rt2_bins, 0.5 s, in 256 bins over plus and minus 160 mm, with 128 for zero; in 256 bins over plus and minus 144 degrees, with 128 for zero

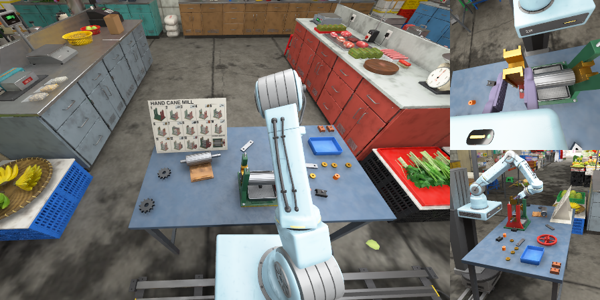R 454 -56 277, -86 -2 -50, -3 100 0, 29. Base. Head 0 49. Camera 18 184 779, 65 0 -76, 0 -100 0

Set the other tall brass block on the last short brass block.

0 129 127 113 128 134 128 188 128 128 128 128 128
